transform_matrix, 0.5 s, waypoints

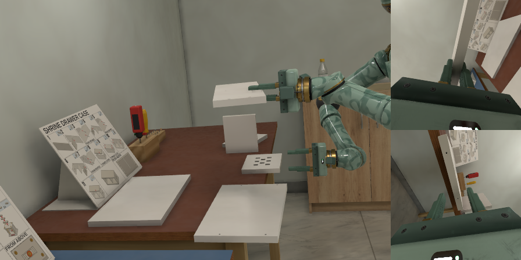R 505 -51 809, 100 -1 1, -1 1 100, 50. L 581 312 1115, 100 -9 1, 1 1 -100, 17. Base. Camera 448 1580 1297, 23 -95 -21, -97 -21 -11
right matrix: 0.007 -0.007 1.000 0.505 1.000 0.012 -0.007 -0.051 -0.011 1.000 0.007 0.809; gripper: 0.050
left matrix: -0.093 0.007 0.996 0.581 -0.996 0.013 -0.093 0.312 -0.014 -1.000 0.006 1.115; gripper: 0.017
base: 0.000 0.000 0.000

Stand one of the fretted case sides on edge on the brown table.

right matrix: 0.006 -0.007 1.000 0.511 1.000 0.012 -0.006 -0.051 -0.012 1.000 0.007 0.809
left matrix: -0.093 0.017 0.996 0.581 -0.996 0.009 -0.093 0.312 -0.011 -1.000 0.016 1.116; gripper: 0.000
